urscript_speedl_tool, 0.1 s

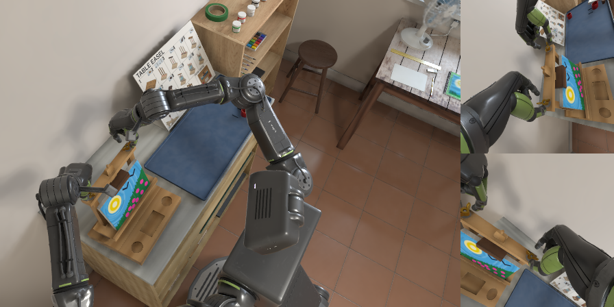R -236 905 601, -3 100 -7, -94 0 34, 15, tips 15 26 124, 15 69 126, 7 43 72, -10 41 65, -21 39 58. L -313 903 432, -9 100 -2, 8 -1 -100, 15, tips 15 -25 125, 15 -68 125, 7 -43 72, -9 -40 62, -21 -39 56. Base. Camera 1276, 8 84 54, 100 -10 0

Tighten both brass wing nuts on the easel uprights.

speedl(in_tool([0.004, -0.006, 0.002, 0.03, -0.41, -1.85]), a=5) # right
rq_move(215) # right
set_thumb([0.000, 0.000, 0.000]) # right
set_index([0.000, 0.000, 0.000]) # right
set_middle([0.000, 0.000, 0.000]) # right
set_ring([0.000, 0.000, 0.000]) # right
set_little([0.000, 0.000, 0.000]) # right
speedl(in_tool([-0.003, 0.007, -0.005, -0.04, 0.44, -1.80]), a=5) # left
rq_move(215) # left
set_thumb([0.000, 0.000, 0.000]) # left
set_index([0.000, 0.000, 0.000]) # left
set_middle([0.000, 0.000, 0.000]) # left
set_ring([0.000, 0.000, 0.000]) # left
set_little([0.000, 0.000, 0.000]) # left
set_base([0.000, 0.000, 0.00])
